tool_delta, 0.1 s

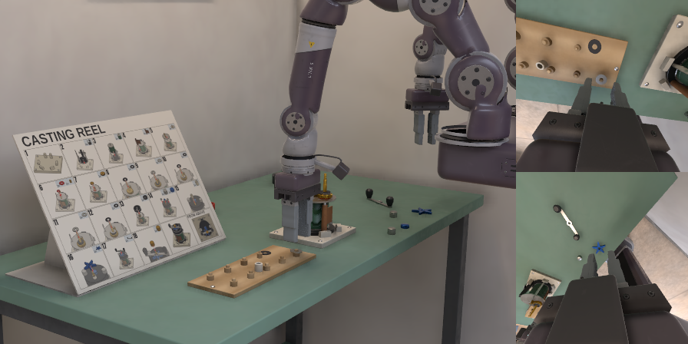R 414 326 1926, 0 100 -1, 98 0 19, 23. L 82 443 1501, 1 100 0, 57 0 82, 38. Base. Camera 1348, 0 21 98, 100 -1 0

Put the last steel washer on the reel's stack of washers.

R500500500 L500499502 B500500500
